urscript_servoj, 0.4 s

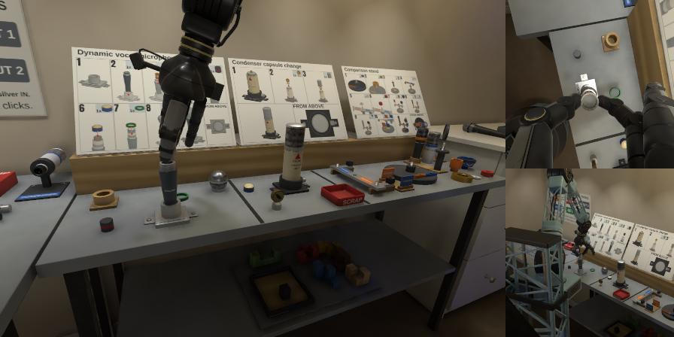R joints -21 32 -12 116 47 24 3, 690 178 163, 22 24 -95, 83 -56 5, 23, tips 0 -24 175, 30 103 174, 0 22 177, -30 95 176. Torso joints 505. Camera 208 376 293, 71 -62 -33, -65 -76 3
servoj([-0.3668, 0.5537, -0.2128, 2.0291, 0.8277, 0.4203, 0.0490])
rq_move(217)
set_thumb([0.000, -0.024, 0.175])
set_index([0.030, 0.103, 0.174])
set_middle([0.000, 0.022, 0.177])
set_ring([-0.030, 0.095, 0.176])
set_torso([0.505])

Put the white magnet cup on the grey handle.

servoj([-0.3616, 0.5674, -0.1998, 2.0250, 0.8380, 0.4074, 0.0418])
rq_move(241)
set_thumb([0.000, 0.001, 0.164])
set_index([0.030, 0.108, 0.170])
set_middle([0.000, -0.016, 0.159])
set_ring([-0.030, 0.095, 0.177])
